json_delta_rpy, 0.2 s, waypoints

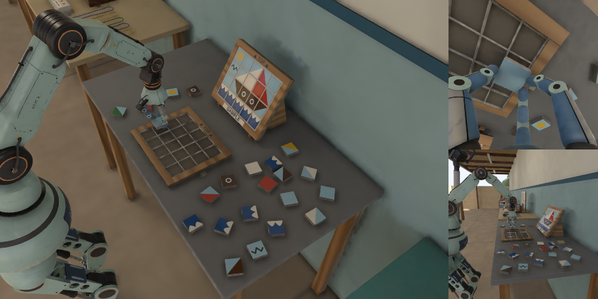R 458 206 59, -2 0 -100, -16 99 0, 37, tips 0 -53 146, 11 7 146, -12 6 146. Base. Camera 242 -889 1074, 28 61 -74, 91 -41 1

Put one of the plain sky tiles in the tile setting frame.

{"arm": {"position": {"x": -1.4, "y": 0.4, "z": -18.6}, "grip": 0.17, "thumb": {"thumb_x": 0.0, "thumb_y": 7.9, "thumb_z": -1.0}, "index": {"index_x": -2.3, "index_y": -4.2, "index_z": -1.6}, "middle": {"middle_x": 2.3, "middle_y": -4.8, "middle_z": -2.1}}}
